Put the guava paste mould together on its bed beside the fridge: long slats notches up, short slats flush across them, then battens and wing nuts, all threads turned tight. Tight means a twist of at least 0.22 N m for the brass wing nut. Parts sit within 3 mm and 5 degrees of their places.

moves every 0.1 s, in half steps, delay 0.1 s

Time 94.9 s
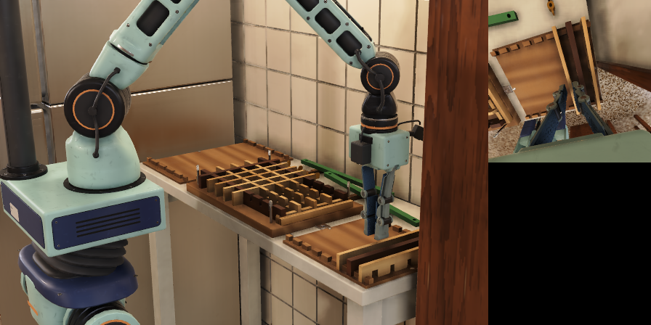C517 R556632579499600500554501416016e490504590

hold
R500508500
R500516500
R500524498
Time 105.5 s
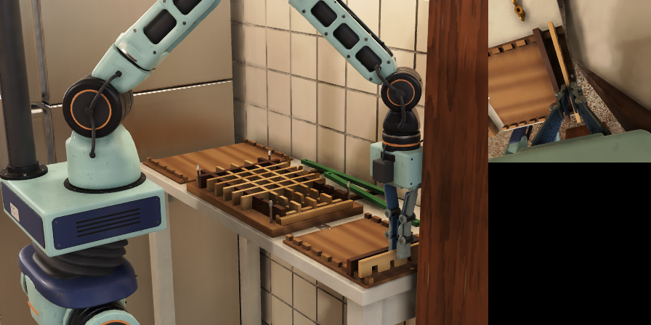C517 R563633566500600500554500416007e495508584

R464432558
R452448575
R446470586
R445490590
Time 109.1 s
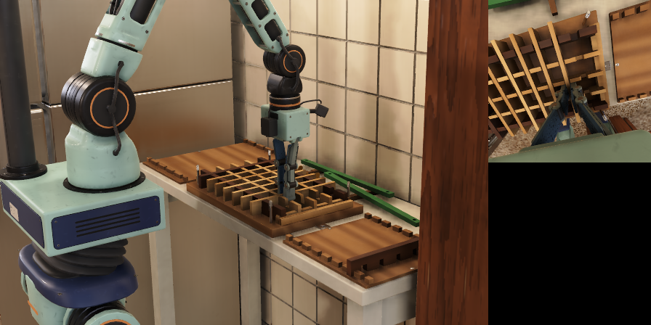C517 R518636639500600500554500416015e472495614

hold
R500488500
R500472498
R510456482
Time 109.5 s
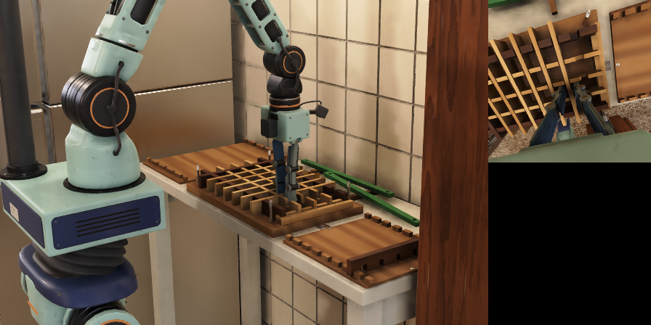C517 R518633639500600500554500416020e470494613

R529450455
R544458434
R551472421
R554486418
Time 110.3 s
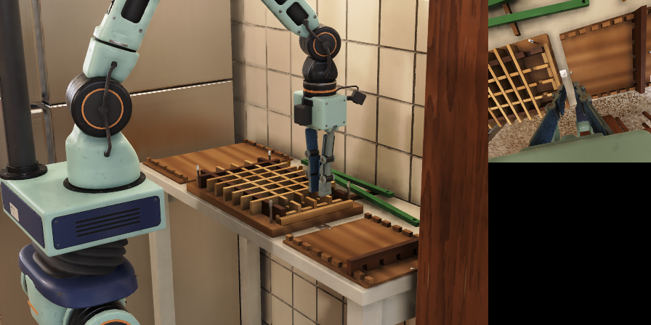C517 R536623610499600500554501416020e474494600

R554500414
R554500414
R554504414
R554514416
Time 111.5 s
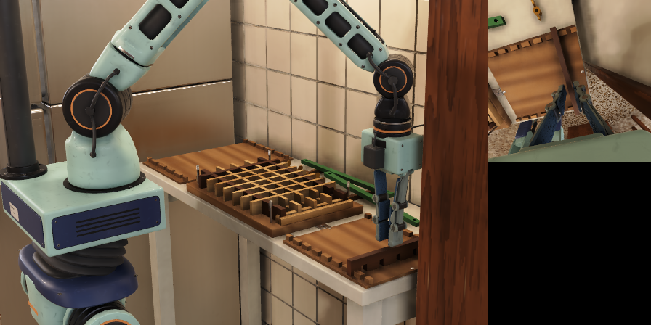C517 R560632572500600500554500416020e493506586

R500508498
R500516500500502500500
R500524500
R500526502
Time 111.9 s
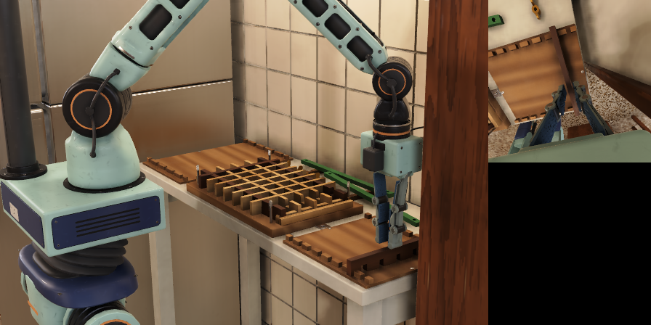C517 R560635572500600500553500415020e495508586

R500524500
R500518500
hold
hold
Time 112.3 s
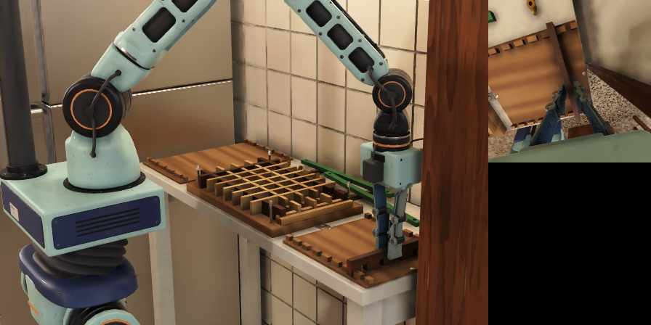C517 R560639572499600500553500415020e497509586

hold
R500500500500500500480
hold
hold
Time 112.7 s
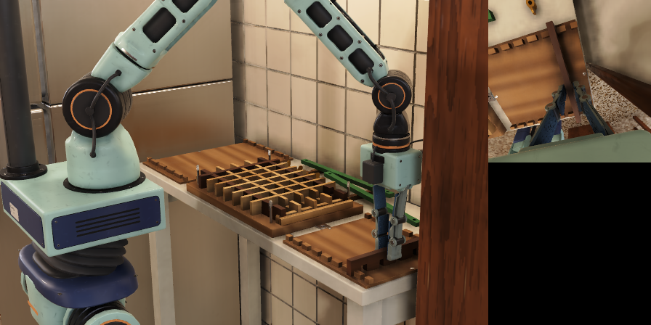C517 R560639572500600500553500415013e497509586

hold
hold
hold
R500488500
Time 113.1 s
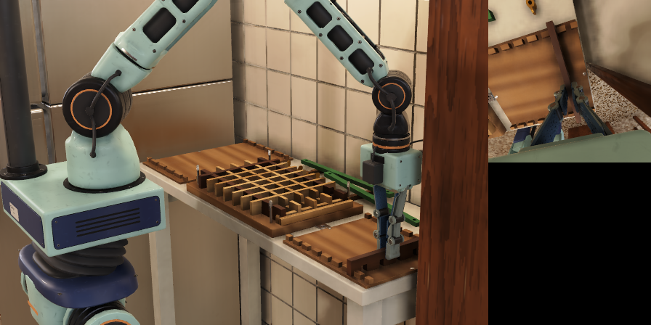C517 R560639572500600500553500415011e497509586

R500470500
R494448507
R488432518
R475430537
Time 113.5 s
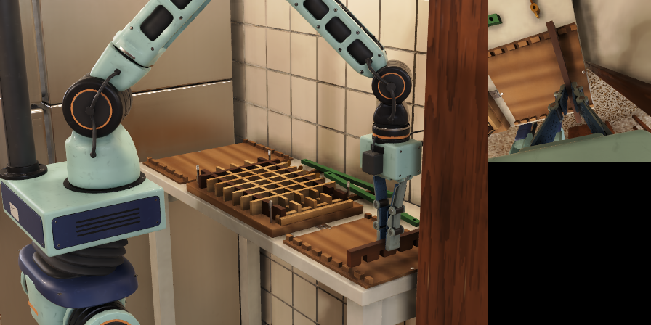C517 R559631573500600500553500415011e491504587

R462442559
R454460576
R448482585
R445496588
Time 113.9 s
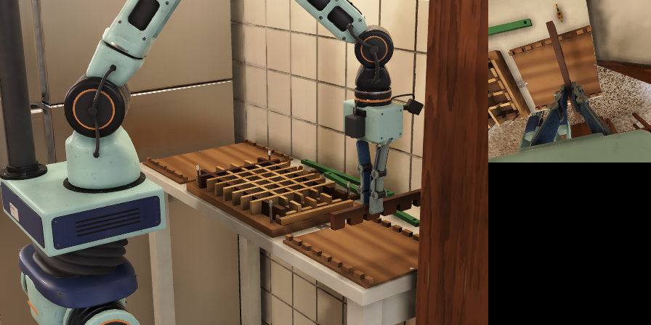C517 R551620586500600500553500415011e480496593

R445500588
R445500588
R445500588
R445500588
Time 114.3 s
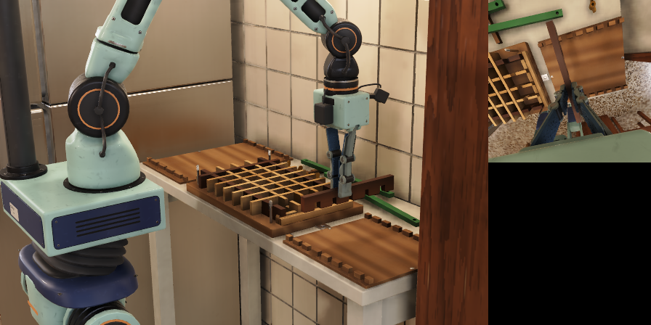C517 R539620606500600500553500415011e471492599

R445500588
R446502586
R446508586
R458518566
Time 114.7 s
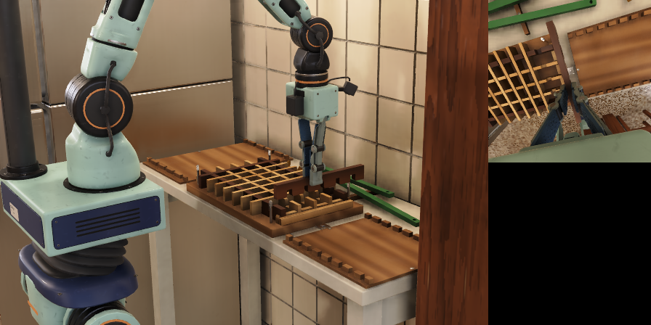C517 R527620624500600499553500415011e465490604

R480530534502498500500
R494530509
hold
R500502500
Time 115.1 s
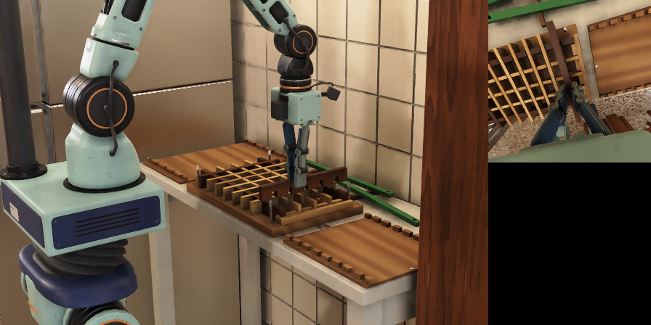C517 R523626631499600500554500416011e467492607

hold
hold
R500508500
R500514502498502500500
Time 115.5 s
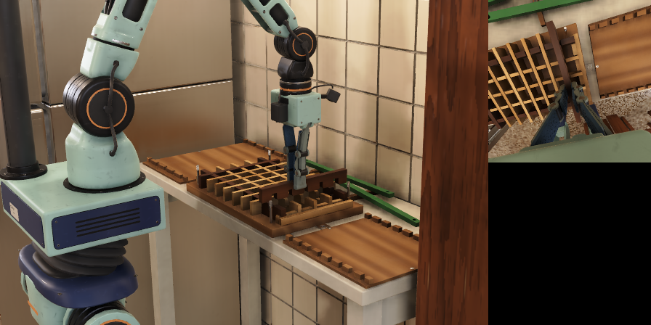C517 R523626631500600500554500416011e468492607

R500518502
R500518502
R500518500
R500518500
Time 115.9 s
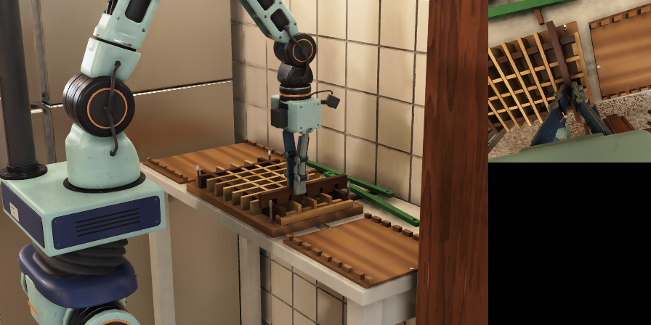C517 R523630632500600499553499415011e470493609

R500520500
R500520500
R500520500
R500520500
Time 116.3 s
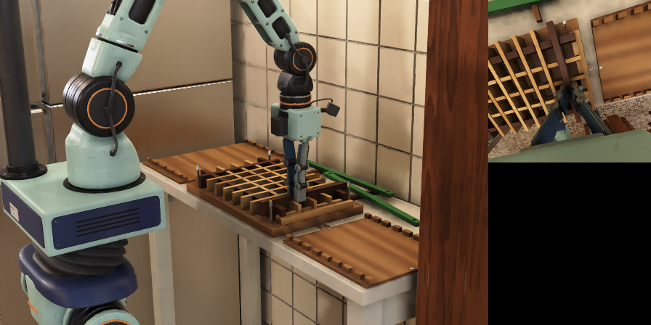C517 R523634632500600499553499415011e473495610

hold
hold
R500506500500500500510
R500506500500500500509
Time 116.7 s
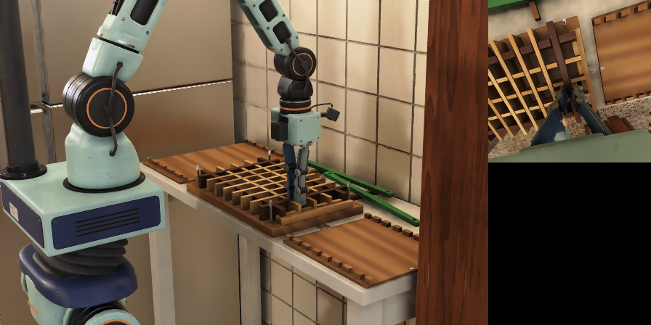C517 R523636631500600499553500415012e474496610

hold
hold
R500494500
R502478500
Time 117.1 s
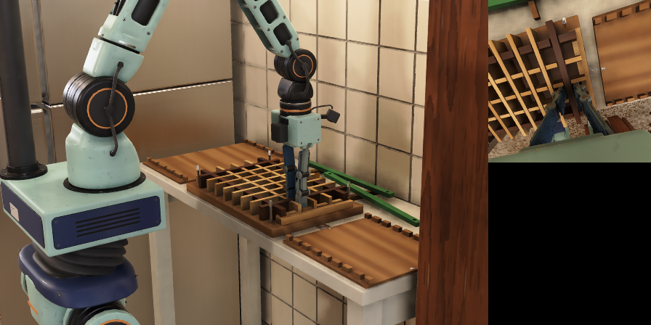C517 R523636631500600499553500415020e474496611

R506462501500498500500
R515456505502486500500
R528458511502472500500
R538466515502464500500
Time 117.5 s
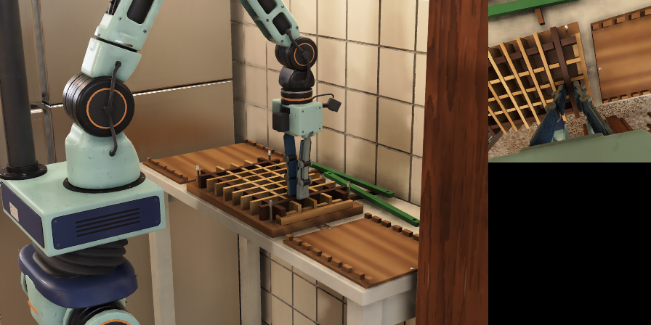C517 R526627633500600500562500421020e471493608

R542476516500460500500
R540486515500462500500
R536492514502462498500
R536496514502462498500
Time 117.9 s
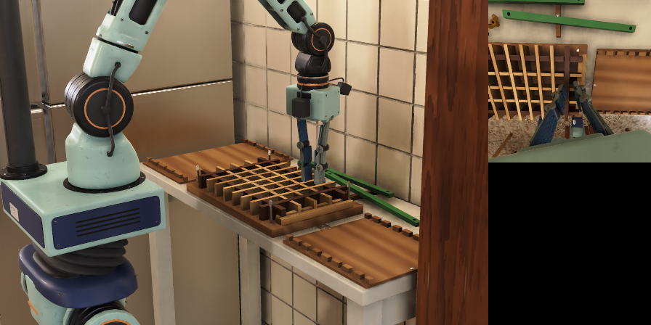C517 R535623636500600501582501443020e475495607

R536500514502464498500
R539500517502462498500
R540500515502462500500
R540500515502462498500
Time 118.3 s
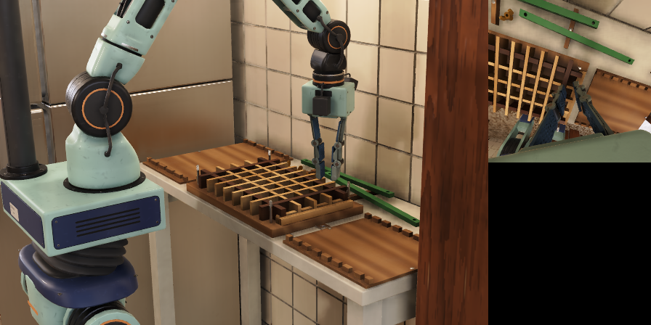C517 R543623639499600503595502468020e481499606

R538500515502462498500
R538500515502464498500
R540500515502462498500
R538500515502462498500
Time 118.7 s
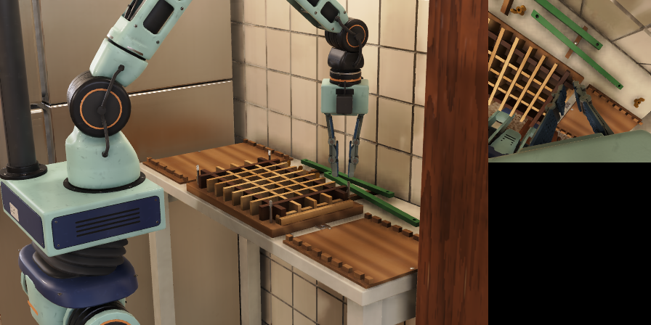C517 R550623642498600504600502493020e488504606

R538500515502462498500
R536504514502464498500
R536510514502464498500
R540522515502462498500
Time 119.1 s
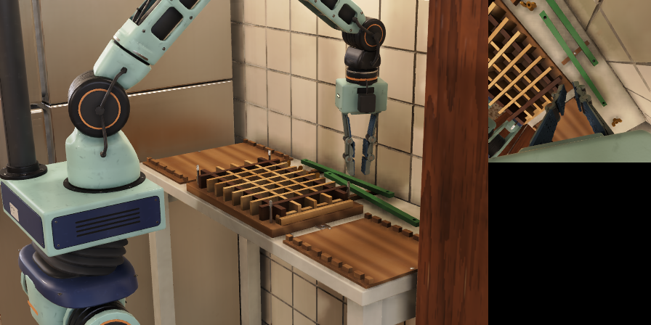C517 R560624646497600505597501525020e495510605

R540534515502464500500
R536540512502468500500
R526534510502476498500
R513520505501488496500
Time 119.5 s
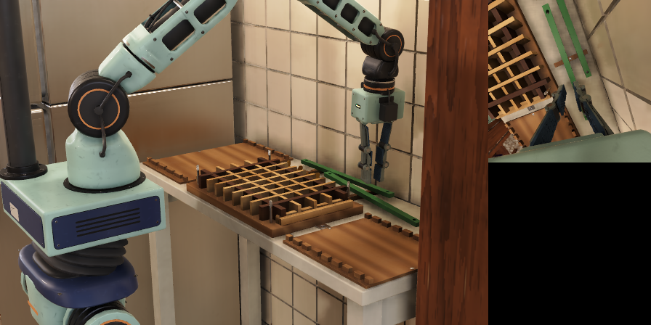C517 R566631648495600505589502546020e503519606

hold
hold
R500498500500500500500
hold
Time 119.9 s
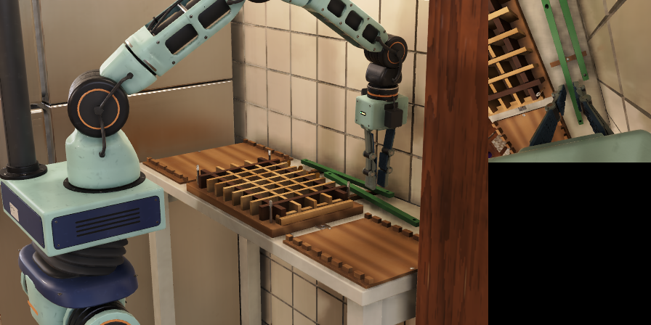C517 R567633649496600505587500549020e504519606

hold
R498512502500500500505
R497526503
R497534503
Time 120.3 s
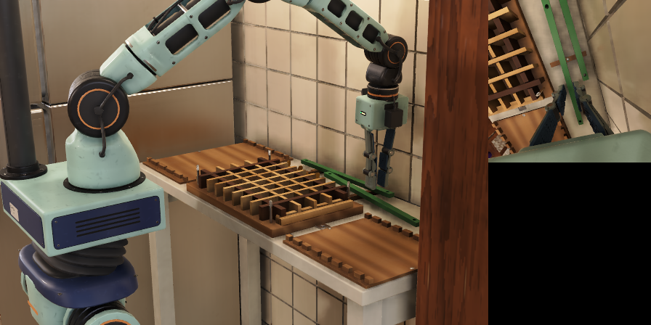C517 R567634649496600505587501549023e504521607

R499534504
R498528502
R500520500
R500510500500500500500
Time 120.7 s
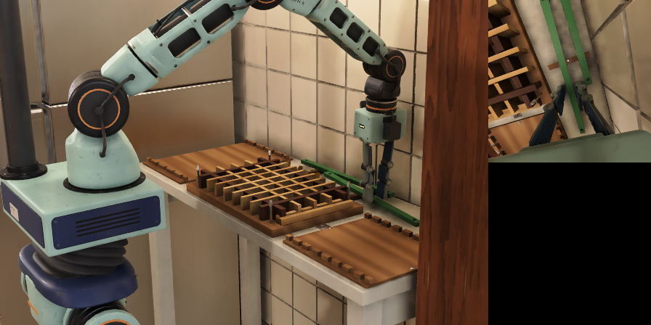C517 R567641650496600505587501549025e506523608

hold
hold
hold
R500500500500500500475
hold
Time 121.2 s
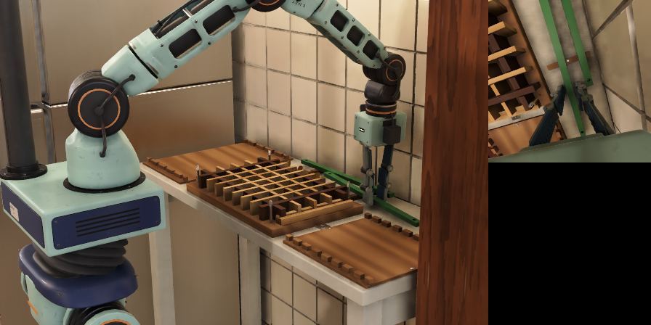C517 R567642650496600505587501549022e506524608

hold
hold
hold
hold
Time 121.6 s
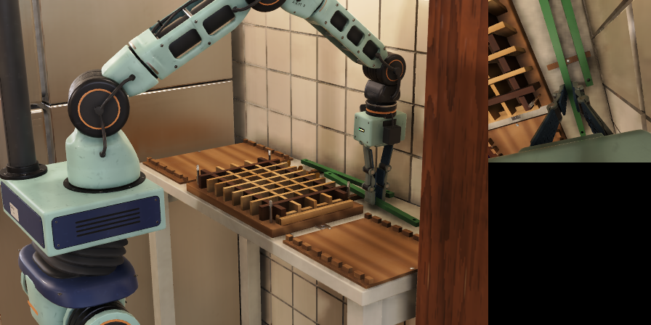C517 R567642650496600505587501549014e506524608

R500490500
R500474498
R497454497
R493440496
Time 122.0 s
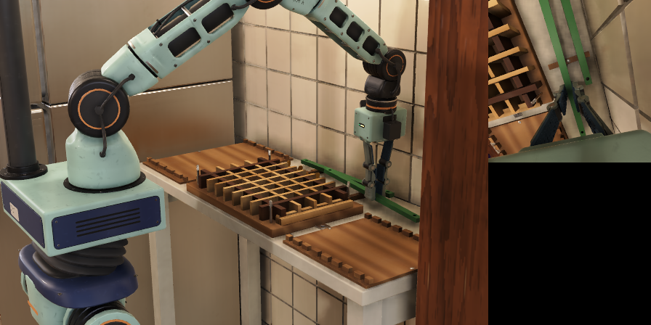C517 R566635649496600505587500549014e504521607

R476434497
R454430496498498502500
R430444494
R413470493498498500500
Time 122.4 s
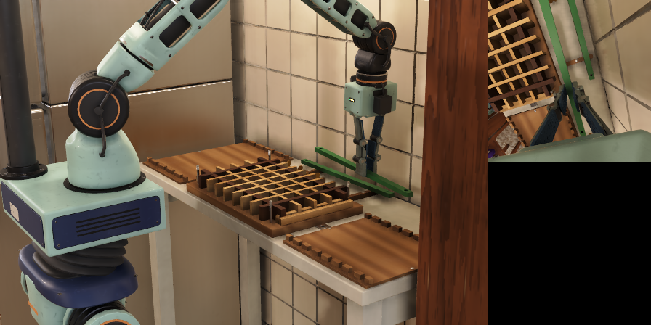C517 R557623648496600505587501549014e495509604

R403492492498498500500
R401498492498498502500
R401500492498496502500
R401500492498496500500
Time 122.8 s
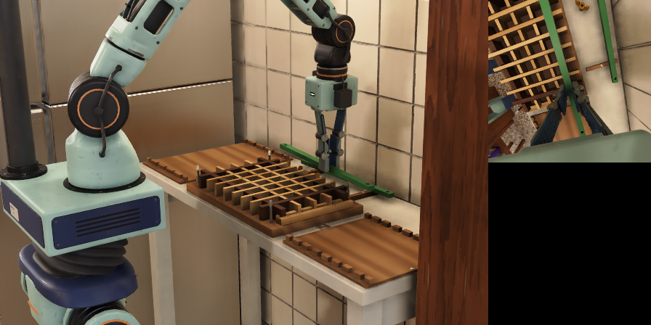C517 R533622646498600503586500551014e481498602

R401500492
R401500492498498502500
R401502492496498501500
R401500492
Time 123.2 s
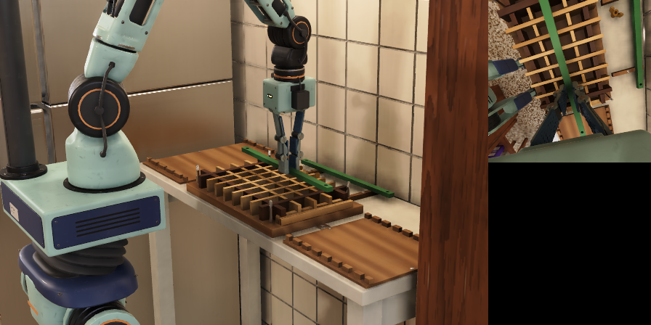C517 R512622645499600501585500552014e468491602

R404502490498498502500
R410506492498496502500
R428512494
R449514497
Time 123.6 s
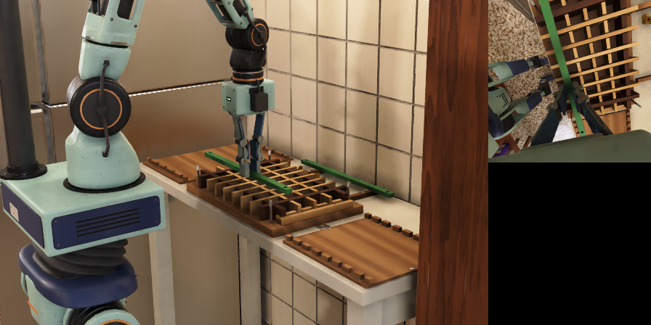C517 R496623643499600500584501554014e456487601

R472512498500500500500
R488504499
hold
hold
